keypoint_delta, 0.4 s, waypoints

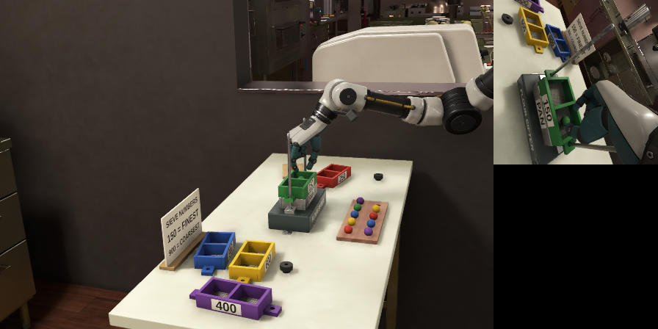R 131 479 1451, -7 99 14, -92 -1 -40, 14, tips 14 26 124, 16 67 125, 7 44 67, -10 42 58, -22 41 52. Base. Camera 1375, -1 31 95, 100 5 0

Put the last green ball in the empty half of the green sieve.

R565503480510502487502502484t501500500i500500500m500500505r500497506l501498507 B500500500
